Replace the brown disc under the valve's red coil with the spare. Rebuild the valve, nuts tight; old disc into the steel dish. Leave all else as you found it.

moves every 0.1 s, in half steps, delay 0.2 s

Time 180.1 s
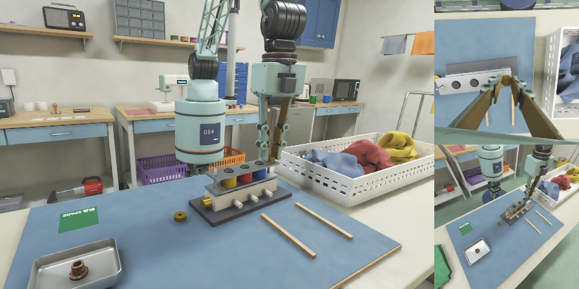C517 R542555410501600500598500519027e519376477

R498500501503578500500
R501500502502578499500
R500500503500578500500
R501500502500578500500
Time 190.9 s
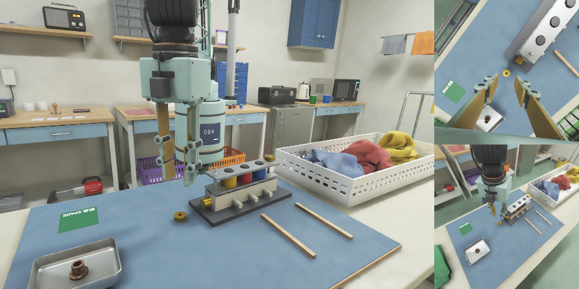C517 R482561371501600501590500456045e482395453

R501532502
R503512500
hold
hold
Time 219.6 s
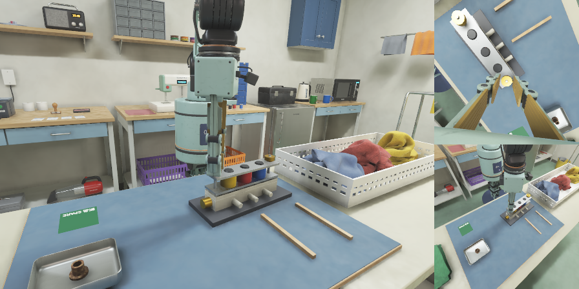C517 R503555383500600500491500400036e495384463

R500500500500420500500
R500500500500420500500
R500500500500420500500
R500500500500420500500
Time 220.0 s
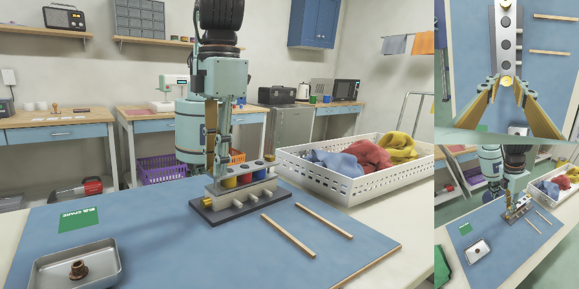C517 R503555383500600500557500418036e495384463

R500500500500422500500
R500500500500422500500
R500500500500420500500
R500500500500420500500
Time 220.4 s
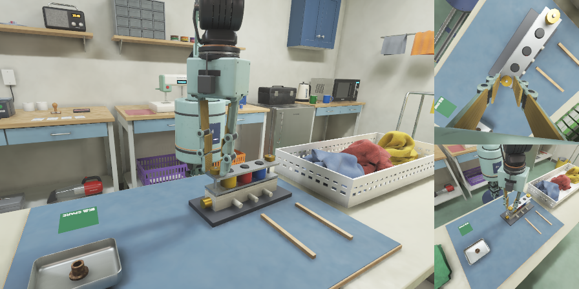C517 R503555383500600500594500465036e495384463

R500500500500420500500
R500500500500420500500
R500500500500420500500
R500500500500420500500
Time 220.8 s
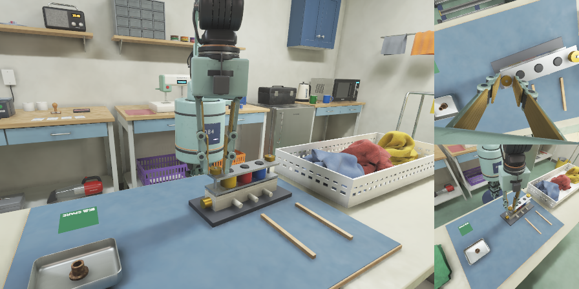C517 R503555383500600500598500519036e495384463

R500500500500422500500
R500500500500420500500
R500500500500420500500
R500500500500420500500
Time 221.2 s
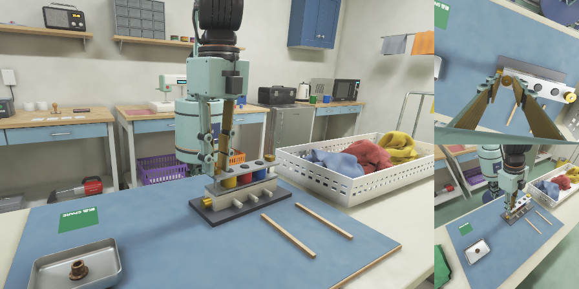C517 R503555383500600500569500572036e495384463

R500500500500422500500
R500500500500420500500
R500500500500420500500
R500500500500420500500
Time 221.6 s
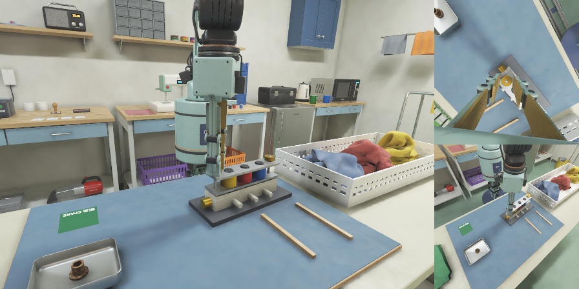C517 R503555383500600500507500600036e495384463

R500500500500422500500
R500500500500422500500
R500500500499420498500
R500500500499420498500
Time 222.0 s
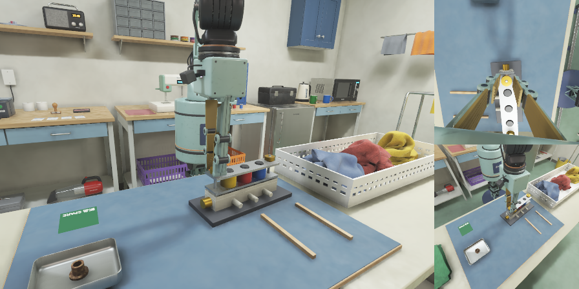C517 R503555383500600501455499589036e495384463

R500500500500424500488
R500500500500450500500
R500500500500478500500
R500500500500492500500
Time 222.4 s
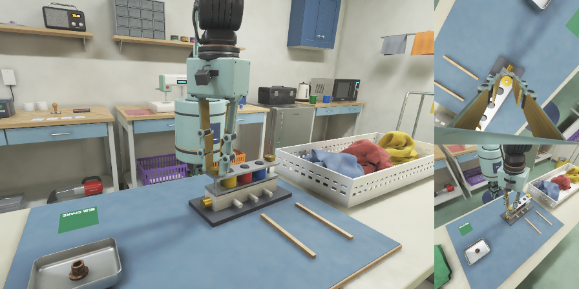C517 R503555383500600500413500550029e495384463

hold
R500500500500526500500
R500500500500560500500
R500500500500576500500
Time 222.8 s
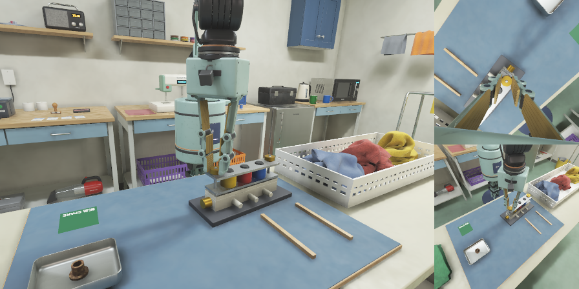C517 R503555383500600500411500546027e495384463

R500500500500580500500
R500500500500578500500
R500500500500578500500
R500500500500578500500
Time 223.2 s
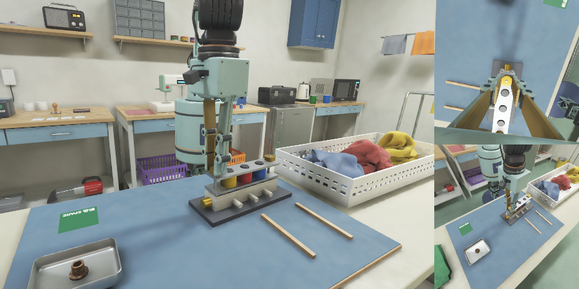C517 R503555383500600500451500587027e495384463

R500500500500578500500
R500500500500578500500
R500500500500580500500
R500500500500578500500
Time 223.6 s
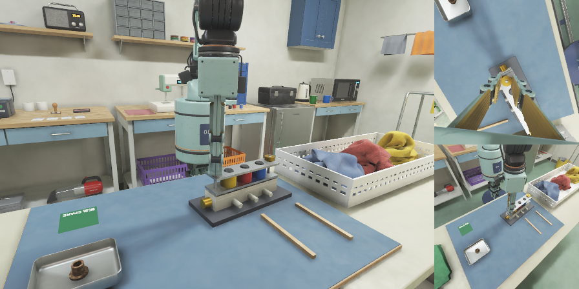C517 R503555383500600500516500599027e495384463

R500500500500578500500
R500500500500578500500
R500500500500578500500
R500500500502578499500
